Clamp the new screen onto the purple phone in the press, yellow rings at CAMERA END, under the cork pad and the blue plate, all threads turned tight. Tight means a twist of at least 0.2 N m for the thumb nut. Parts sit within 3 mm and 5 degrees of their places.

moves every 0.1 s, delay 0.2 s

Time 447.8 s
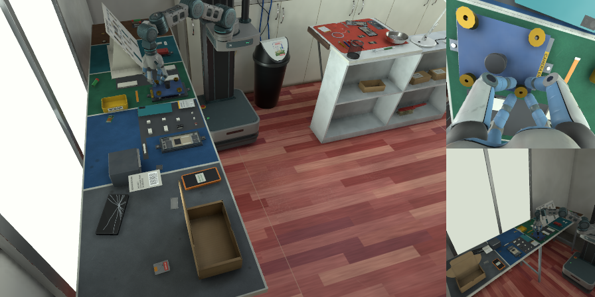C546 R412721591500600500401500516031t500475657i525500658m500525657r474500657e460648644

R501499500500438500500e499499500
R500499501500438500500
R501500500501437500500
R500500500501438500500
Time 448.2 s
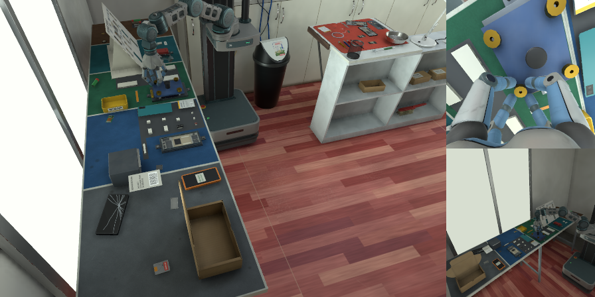C546 R412721591500600500426500433032t500475657i525500657m500525658r474500658e459646645

R500500500500438500500
R500500500500438500500
R500500500500437500500
R500500500500437500500
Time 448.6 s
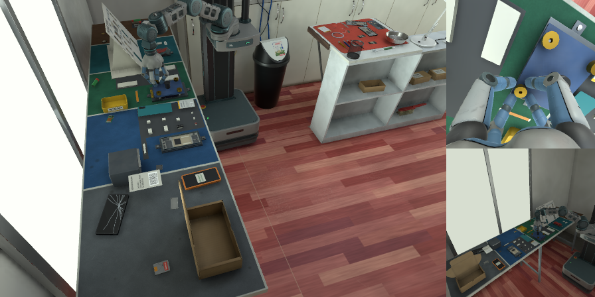C546 R412721591500600500506500400032t500474657i525500657m500525658r474500658e458645645

R500500500500438500500
R500500500500438500500
R500500500500438500500
R500500501500438500500
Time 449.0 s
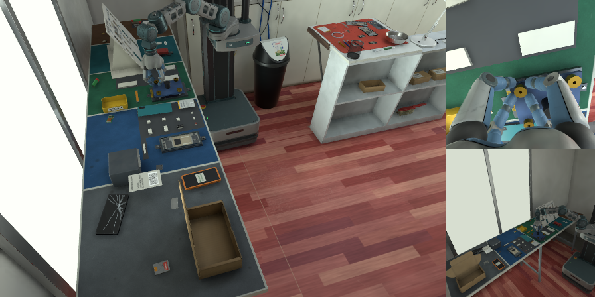C546 R412721591500600500582500442032t500474657i525500657m500525658r474500658e456643646

R500500500500438500500
R500500500500437500500
R500500500500451500500
R500500501500475500500
